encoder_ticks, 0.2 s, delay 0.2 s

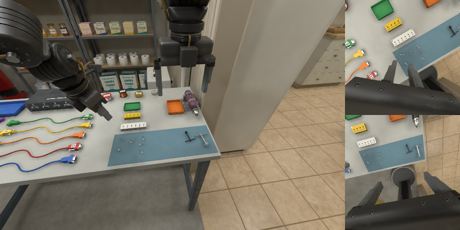R joints 139 11 -102 96 -84 48 172, 450 -83 294, 0 0 -100, 0 -100 0, 110. L joints 133 30 -121 113 -55 20 132, 527 175 166, 21 -19 -96, -68 -74 0, 30. Torso joints 645. Camera 133 -11 486, 74 -10 -66, -14 -99 0
3630,2168,887,3135,1096,2589,4009,110,3558,2385,670,3332,1428,2275,3552,30,645

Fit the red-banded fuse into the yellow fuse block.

3630,2169,886,3134,1096,2590,4008,110,3496,2402,689,3376,1523,2203,3415,30,644
